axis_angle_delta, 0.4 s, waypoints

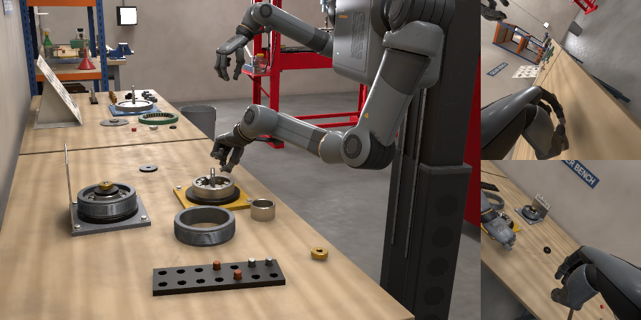R 356 -467 267, 0 -1 -100, 95 33 0, 17, tips 17 30 124, 25 63 125, 6 63 125, -13 40 67. L 418 -208 29, 39 0 -92, -28 95 -12, 2, tips 17 -32 107, 25 -57 109, 6 -44 68, -13 -41 61. Camera 574 1158 492, -15 -94 -30, -99 15 0

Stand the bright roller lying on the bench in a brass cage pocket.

right position: 0.0 0.0 0.0; gripper: 1.7; thumb: 0.1 0.0 0.0; index: 0.0 0.0 0.0; ring: 0.0 0.0 0.0
left position: -0.1 -0.1 0.4; rotation: -0.06 0.98 0.19 17.7; gripper: 0.0; thumb: 0.1 -0.4 -0.1; index: 0.0 0.5 -0.2; middle: 0.0 -0.1 -0.2; ring: 0.0 0.0 -0.2
